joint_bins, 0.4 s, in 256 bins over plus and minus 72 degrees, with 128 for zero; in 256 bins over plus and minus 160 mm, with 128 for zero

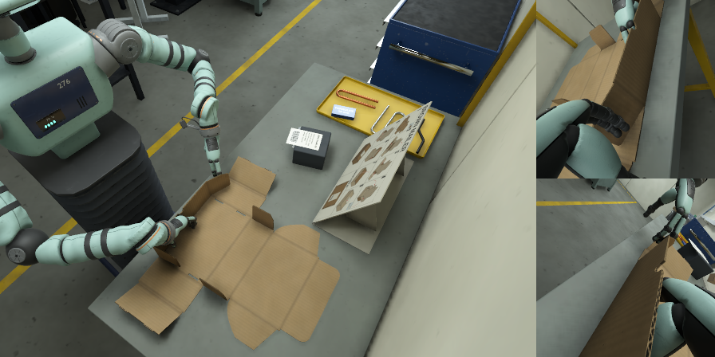R joints 44 17 -41 80 92 -87 -26, 439 18 835, 0 0 -100, -11 99 0, 65, tips 12 1 105, 18 79 107, 4 79 105. L joints 4 54 -16 130 71 -83 34, 352 249 877, -7 5 -100, -83 54 9, 66, tips 13 0 105, 17 -77 106, 4 -79 105. Torso joints 289. Base. Camera 926 -173 1773, -36 45 -81, 77 64 1

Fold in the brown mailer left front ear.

128 128 128 128 128 128 128 160 128 126 128 128 129 128 127 129 128 135 104 120 127 94 115 161 171 128 124 128 128 131 128 128 134 128 128 128 128 128
